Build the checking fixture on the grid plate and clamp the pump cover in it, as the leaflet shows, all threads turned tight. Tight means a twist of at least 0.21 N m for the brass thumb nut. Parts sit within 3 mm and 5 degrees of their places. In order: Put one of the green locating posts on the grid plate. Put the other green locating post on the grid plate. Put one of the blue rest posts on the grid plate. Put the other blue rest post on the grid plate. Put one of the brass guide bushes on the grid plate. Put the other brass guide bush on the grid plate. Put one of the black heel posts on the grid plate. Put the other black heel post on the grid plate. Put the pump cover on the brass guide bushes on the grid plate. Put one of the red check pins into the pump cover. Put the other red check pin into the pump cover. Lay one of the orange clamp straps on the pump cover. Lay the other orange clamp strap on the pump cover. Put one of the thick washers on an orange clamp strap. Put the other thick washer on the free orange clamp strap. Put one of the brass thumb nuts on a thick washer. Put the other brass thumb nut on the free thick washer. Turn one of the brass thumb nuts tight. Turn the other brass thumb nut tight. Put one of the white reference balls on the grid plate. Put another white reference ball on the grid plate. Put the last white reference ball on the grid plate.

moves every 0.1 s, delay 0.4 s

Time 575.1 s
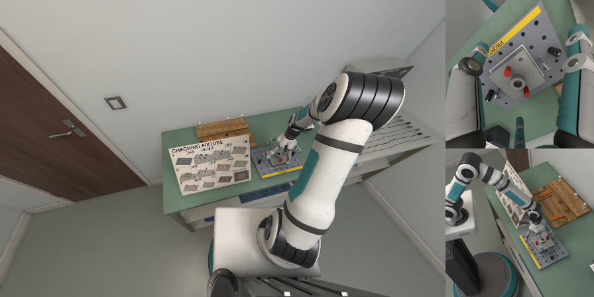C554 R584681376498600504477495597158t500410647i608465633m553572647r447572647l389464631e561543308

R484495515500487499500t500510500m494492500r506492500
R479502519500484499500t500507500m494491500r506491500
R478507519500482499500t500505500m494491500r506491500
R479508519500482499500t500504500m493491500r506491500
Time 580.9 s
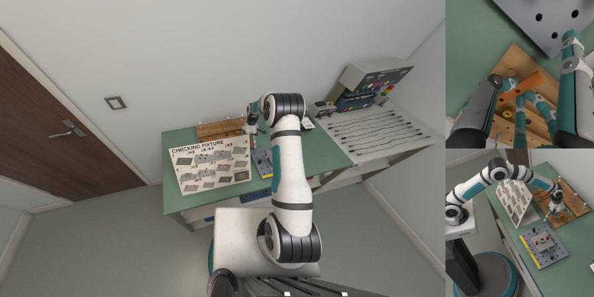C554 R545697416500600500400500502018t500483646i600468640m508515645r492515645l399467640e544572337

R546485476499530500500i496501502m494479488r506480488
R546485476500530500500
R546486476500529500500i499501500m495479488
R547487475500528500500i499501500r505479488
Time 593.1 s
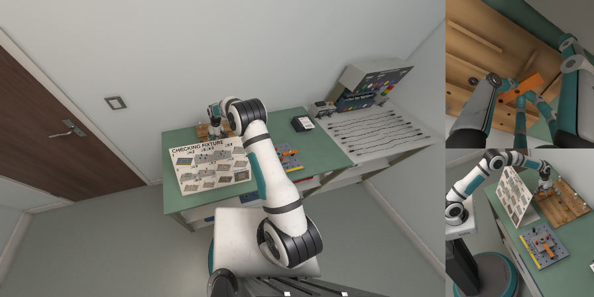C554 R489697413500600500403500525018t500482644i595469642m508514644r492515644l403468641e517575334

R525494498500539500500
R524493497500539500500m496482491r504483491l501500500
R524494496500539500500
R524493496500538500500
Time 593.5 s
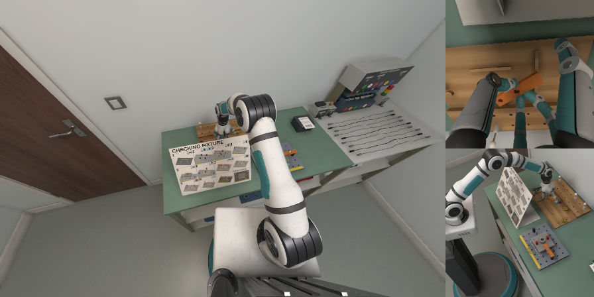C554 R500695412500600500434500575018t500482644i590471644m508514644r492514644l409471644e523571333

R524494495500538500500
R524494495500539500500m496482490r503482490
R524494494500539499500
R524494493500539499500
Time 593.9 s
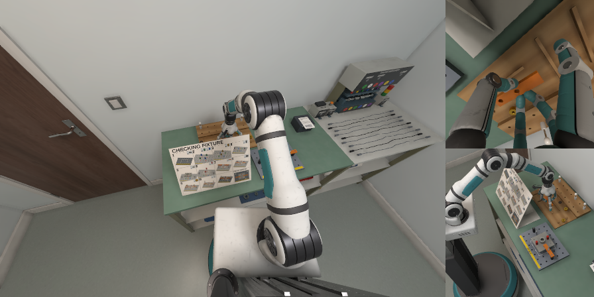C554 R510692412500600500487500599018t500482644i590471645m508514644r492514644l411471645e528568332

R524494493500539500500
R524495491500539500500m498482490
R524494490500538500500
R524494489500538500500
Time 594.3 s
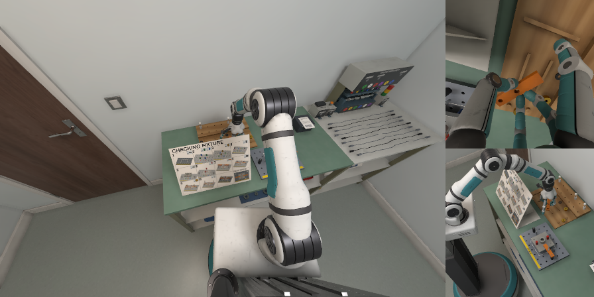C554 R520691410500600500544500590018t500482644i590471645m508514644r491514644l411471645e533564331

R525494488500539500500
R525493487500539500500t500523485m498482490r502482491
R526493485500539500500
R527494483500539499500
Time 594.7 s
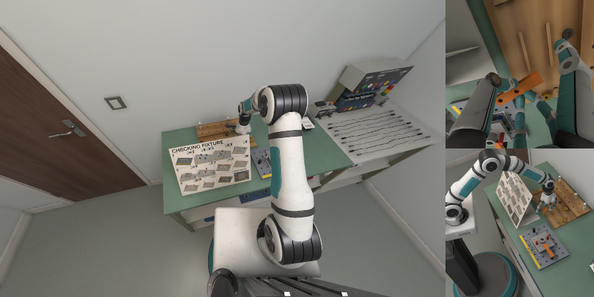C554 R530689406500600500587500550018t500482645i590471645m508514644r491514644l411471645e538560328

R527494481500538499500
R528494479500538500500
R528493477500539500500
R530493474499539500500m499482491r501482491
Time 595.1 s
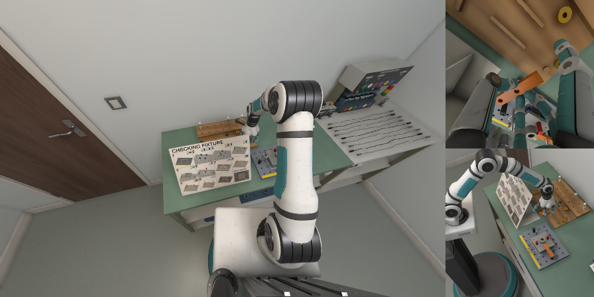C554 R539687402500600500600500501018t500482645i590471645m508514644r491514644l411471645e543555325

R531494470499538500500
R531497467500536500500
R529499467500532499500
R522502475500522499500
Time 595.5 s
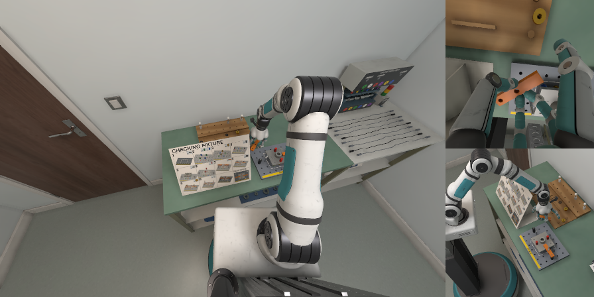C554 R551685393500600500583500445018t500482645i590471645m508514644r491514644l411471645e548550319

R513505485500512500500m500482491
R505504492
hold
R500499499500500499500
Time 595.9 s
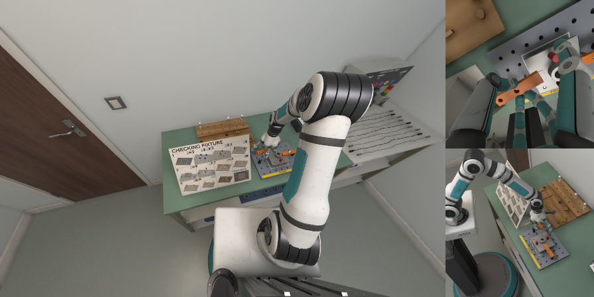C554 R566683379500600500536500407018t500482645i590471645m508514644r491513644l411471645e553545312

hold
Rm501482491r500482491
R501499499500500501500
R500501498
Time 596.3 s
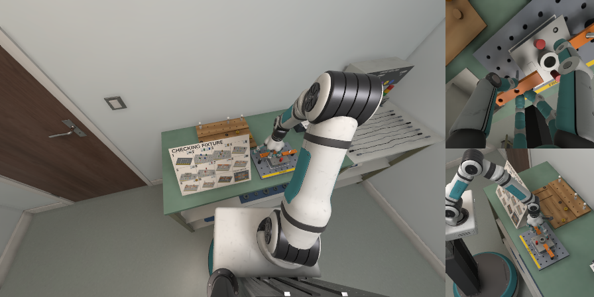C554 R569685375500600500526500403018t500482645i590471645m509513644r491513644l411471645e555544311

R500503498501500501500
R500504498
R500504499
R500504500
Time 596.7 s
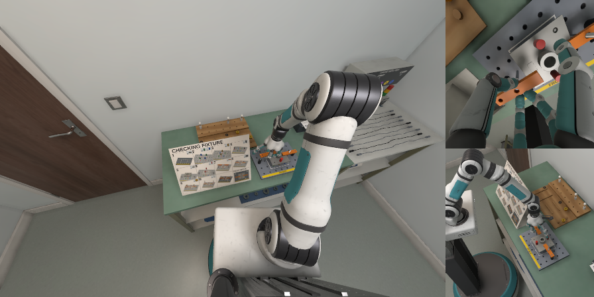C554 R569685375500600500525500403018t500482645i590471645m509513644r491513644l411471645e555544311

R501504500m502482491r499482491
R501504499
R500504498
R500505499
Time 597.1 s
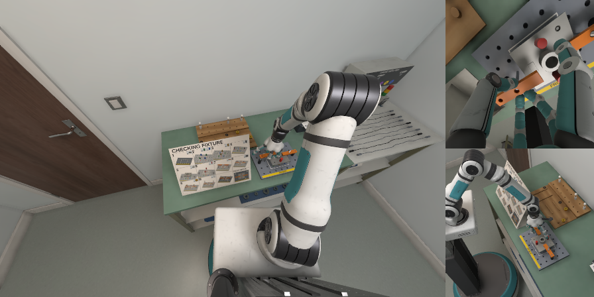C554 R569687375499600501525501403018t500482645i590471645m509513644r491513644l411471645e555545312

R501505499501500500500
R501504499
R500504499t500523484m502482492r498482492
R500504499
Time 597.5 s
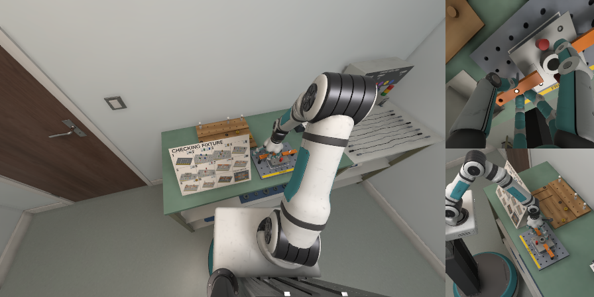C554 R569690375499600501525501403018t500482645i590471645m509513644r491513644l411471645e556546313

R500504499
R501504499
R501504499
R500504499
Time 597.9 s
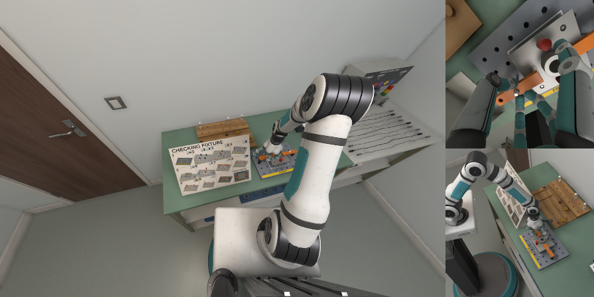C554 R569692375499600501525502403018t500482645i590471645m509513644r491513644l411471645e556547315

R500504499
hold
R501500499
hold
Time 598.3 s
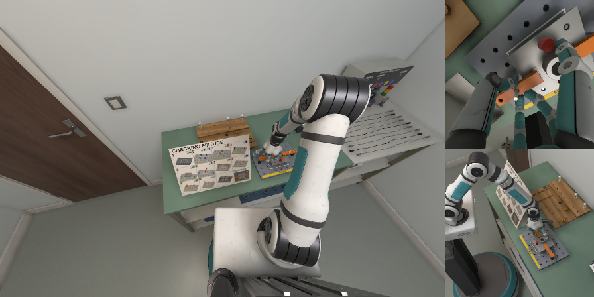C554 R569695375499600501525502403018t500482645i590471645m509513644r491513644l411471645e557549316

hold
Rt500518488m499488494r501488494
Rt500507497m501495499r499495499
Rt500499500m501500500r499500500
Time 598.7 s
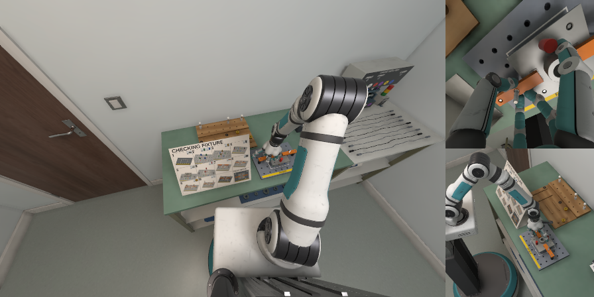C554 R569696375499600501525502403018t500482645i590471645m509513644r491513644l411471645e557549317

Rm501500500r499500500
R500500499m501500500r499500500
Rt500500499m501500500r499501500
Rt500499500i502499499m502501500r498501500l498500499
Rt500499500
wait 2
R501497499
R501489499
R500479499t500501500
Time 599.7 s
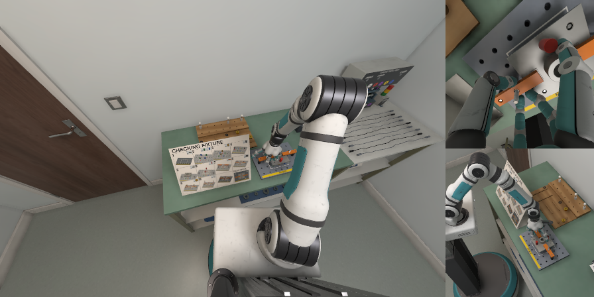C554 R569696375499600501525502403025t500478645i591471644m511516645r489516645l409471644e557549317

R499471500t500500501i509497495m501502501r499502501l491497496
R497469503t500498501i512496493m502503501r498503501l488496493
R487480514i513496492l485495490
R476493525i511496492m502502501r498502501l488496491
R468501533i509497493l491497493
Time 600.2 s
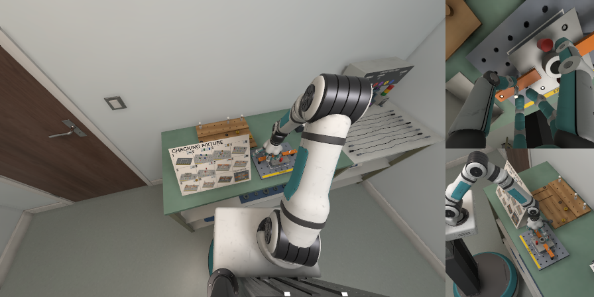C554 R569692375499600501525502403025t500478645i591471644m511516645r489516645l409471644e556547314

R465503537i507497494m501501501r499501501l494498495
R466504536t500499500i505498496l496498497
R470505531
R479506522
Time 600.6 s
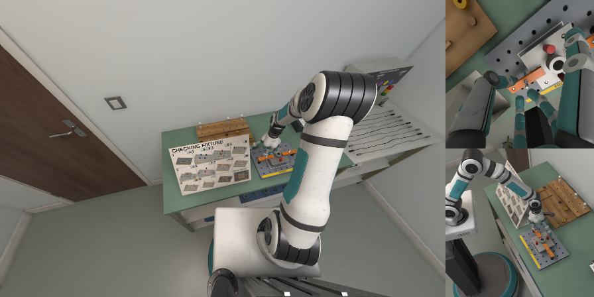C554 R563683381499600502525502403030t500477646i605466636m513519646r487519646l394466635e552545313

R487506513
R495503505
hold
hold
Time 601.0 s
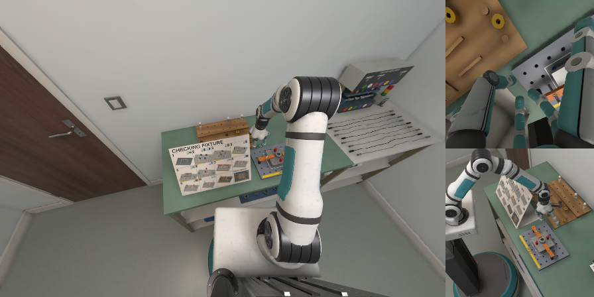C554 R549685396500600501525501403032t500476646i613463629m514519647r486519647l388463630e546552322

Rt500499501m500501500
Rt500491504m506508503r494508503
Rt500470507m518525506r482525506
Rt500453503m530542503r470542503
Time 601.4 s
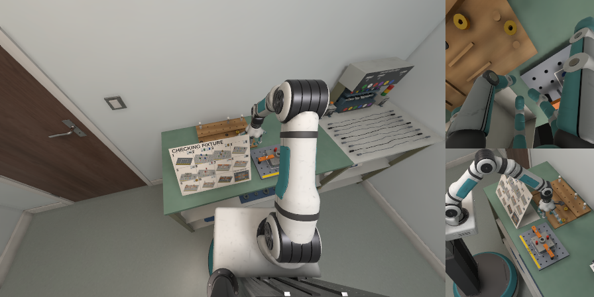C554 R545687400499600501525501403033t500476646i613463629m514519647r486519647l388463629e545555324

Rt500447497m532544497r468544497
Rt500462494m523531494r477532494
hold
hold
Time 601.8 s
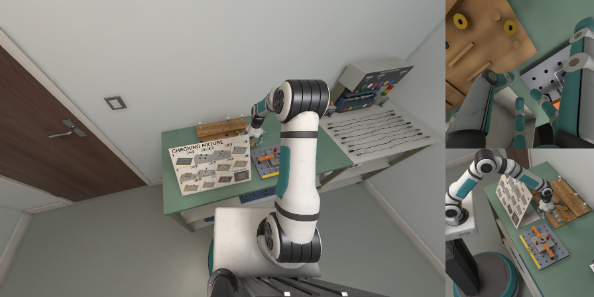C554 R545687400499600501525502403054t500464651i613463629m520528650r480528650l388463629e545555324

hold
R494493501501493500500t500502499m500500499r501499499
R486487503501485501500t500506499m497497499r503496499
R475487506502475500500t500509500m495494500r505493500
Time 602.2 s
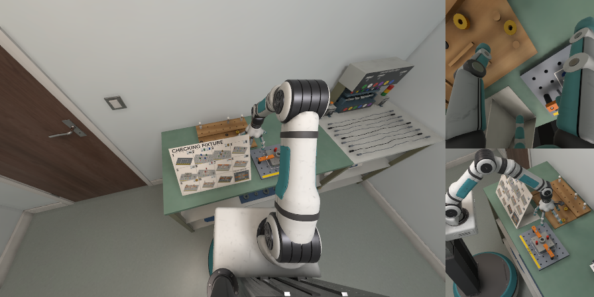C554 R545687400499600501525502403158t500411648i613463629m551570648r449571648l388463629e545555324

R465491509503468500500t500510500m494492500r505492500
R461495511504464500500t500510500m494492500r506492500
R462498511504463499500t500508500m494491500r506492500
R464499509504463499500t500506500m494491500r506492500
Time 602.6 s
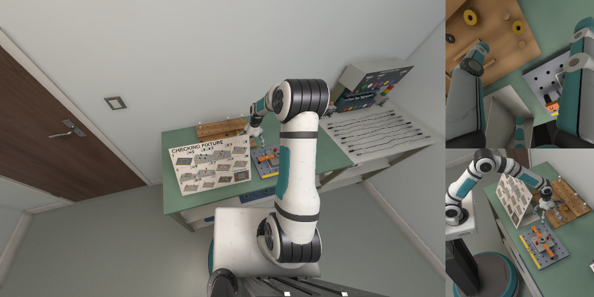C554 R542685401499600502536502407158t500413647i613463629m551571647r449571647l388463629e543554323

R465500509504463499500t500505500m494491500r506491500
R467500509504463498500t500505500m493491500r506491500
R468499509505463498500t500507500m493491500r506491500
R468499508505463498500t500508500m493491500r507491500
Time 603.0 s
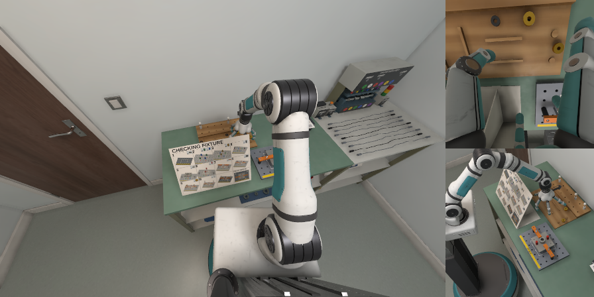C554 R526682406498600506578506438134t500425647i613463629m544561647r456561647l388463629e537555324

R468499508505463497500t500508500m493491500r507491500
R469500508505463496500t500508500m493491500r507491500
R469500508505464496500t500508500m497496500r503495500
R468499508505464496500t500508500m497496500r503496500
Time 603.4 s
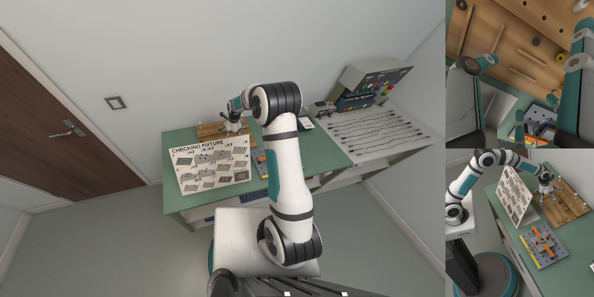C554 R511683410496599511599505490112t500432647i613463629m536550647r463550647l388463629e530557325

R468499508505463496500t500509500m498497500r503496500
R468499508505463495500t500505500
R467499509506464494500t500505500
R466500509506464494500t500503499m498497499r502497499
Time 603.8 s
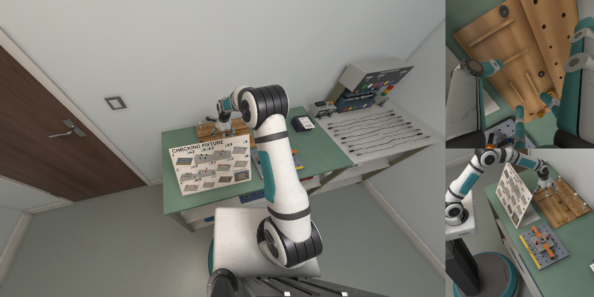C554 R498683414495599515592499538091t500441647i613463629m529541647r470541647l388463629e524561326

R465499510506464494500t500511497i498501502m494492497r506492497l502501502
R463500510506464494500t500503500i500500499m500499500r500501500l500500499
R462503510506464493500i500500499m502502501l499500499
R464507509505467493500r497504501
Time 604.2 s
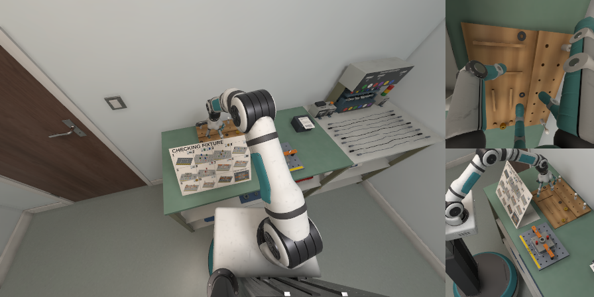C554 R482683419494598519552487584079t500450647i613463629m527538647r473537647l388463629e517565327

R470513508505473494500
R483523504504483497500i500500501
R494529501502492499500
R500524499i500500501
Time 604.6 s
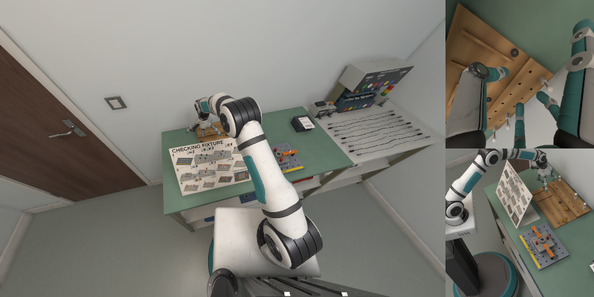C554 R465684424492597524499476597071t500456646i611464630m525535646r475535646l388464630e510573329

R501514499
R502506498
Ri501500499
R501499499
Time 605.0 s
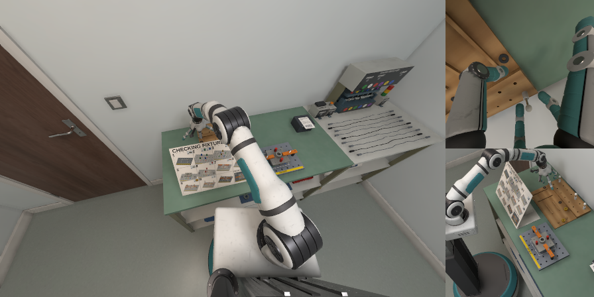C554 R456694427491596526470473591075t500455647i613463629m527537647r474537646l387463629e505583332

hold
R501499500i502499498
R502504501
R502510503
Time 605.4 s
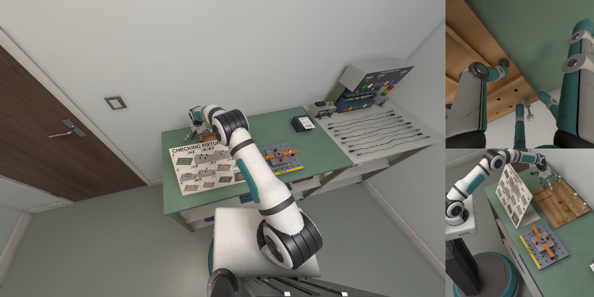C554 R456698427491596526470472591075t500455647i611464631m527537647r474537646l387463629e505586333

R501511502
R501509500
R501506499
R501503500
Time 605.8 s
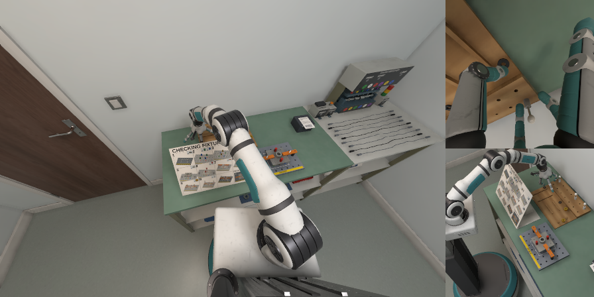C554 R457700427491596526470473591075t500455647i612463630m527537647r474537646l387463629e504587333

R502501504
R503501510
R503501513t500499500
R503501513
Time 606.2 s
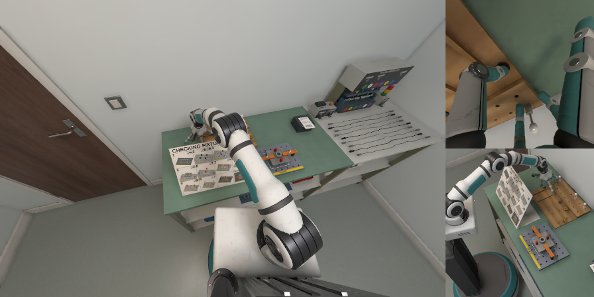C554 R456703428491596526470472591074t500455647i613463629m527537647r474537646l387463629e504590334

R505501512
R509501510t500499500
R512500506
R514500501t500498501
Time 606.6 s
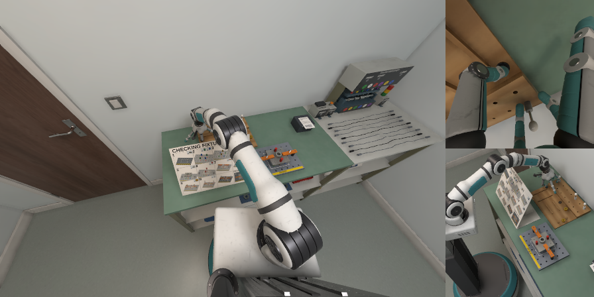C554 R457704433491596525470473591074t500455646i613463629m527537647r474537646l387463629e505595336

R514500498
R514500497
R513500495t500497501
R512500493
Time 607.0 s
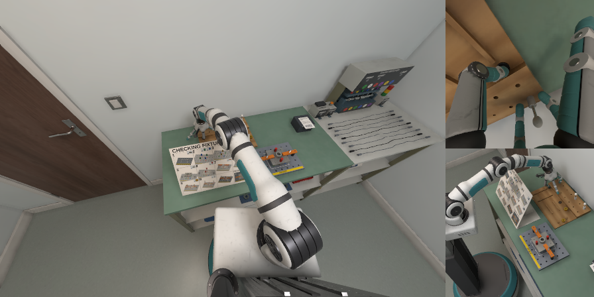C554 R460704436491596526470473591074t500456646i613463629m527537647r474537646l387463629e506598338

R511500492
R512500491
R512500491t500496501
R511500491
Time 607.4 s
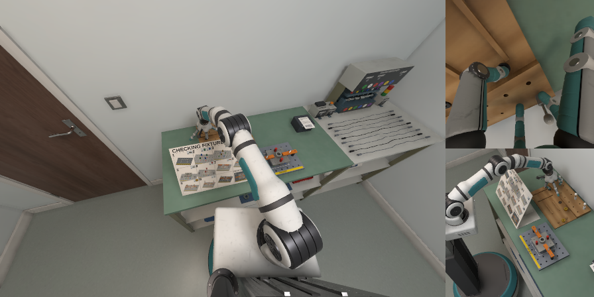C554 R465704435491596526470473591074t500456647i613463629m527537647r474537646l387463629e508594338

R510500492t500495501
R510501493
R507501494t500495500
R505500496
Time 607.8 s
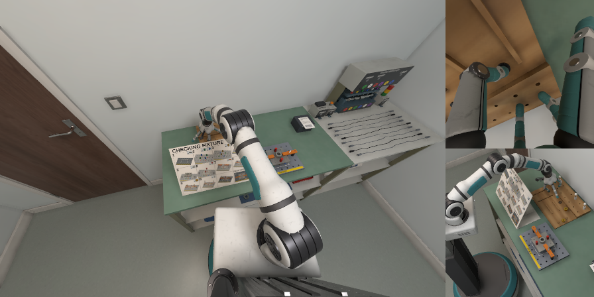C554 R470704432491596526470472591074t500456647i613463629m527537647r474537646l387463629e510589337

R502497498
R501492499
R500487499
R500484499t500502500
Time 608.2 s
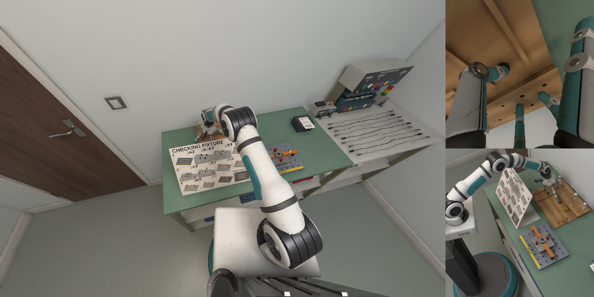C554 R473704430491596526470472591075t500455646i613463629m527537647r474537646l387463629e512585336

R501489499t500503500
Rt500503500
Rt500502500
hold
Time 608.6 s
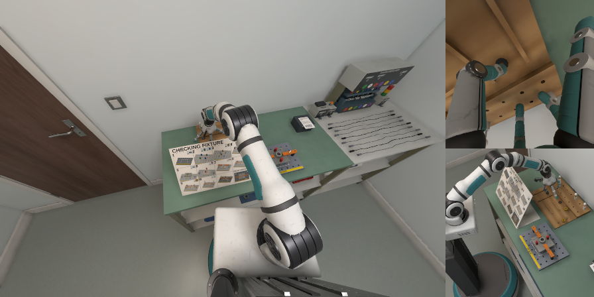C554 R473700430491596526470472591077t500451647i613463629m527537647r474537646l387463629e512583335

R501497499t500502500m499498499r501499500
R501488499498501499500t500505496m497495494r503496495
R501476499495504499500t500508492m495493490r505493491
R501463497492507499500t500510489m494492488r506492488
R502456495489509498500t500510490m494492491r506492491
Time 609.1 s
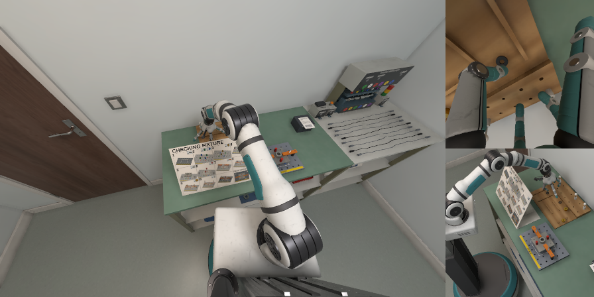C554 R473699430491596526470473591075t500454647i613463629m527537647r474537646l387463629e512582335

R503460489488509497500t500510493m494492495r506492494
R505472484489509497500t500508497m497497498r502496498
R506493480491508498500m498497499r502497499
R507514480492506498500t500503500m498497500r502497500
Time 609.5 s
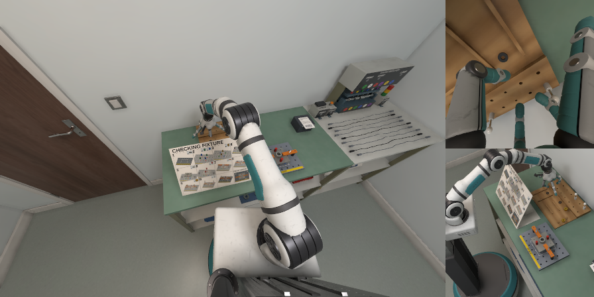C554 R473689429493598520475479595057t500463639i613463629m521529637r479529638l387463629e513579334

R505534487t500499502i499501501m496495497r504495497l502501502
R502547495498501499500t500492503i499500500m499499500r501499500l501500500
R501548498500501500500t500496499r500499500
R501541499t500502498i501500499m501501501l499500499
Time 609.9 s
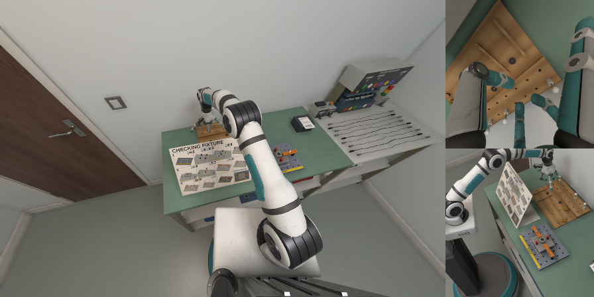C554 R474678423499600505487495599040t500473633i613463629m516523633r483523633l387463629e513577333

R502528499t500509495i501500500m498497498r502497498l499500500
R501516499t500516491i498501502m493491493r507491493l501501502
R501506499t500502501i500500501m500500501r500501501l500500501
Rt500497503
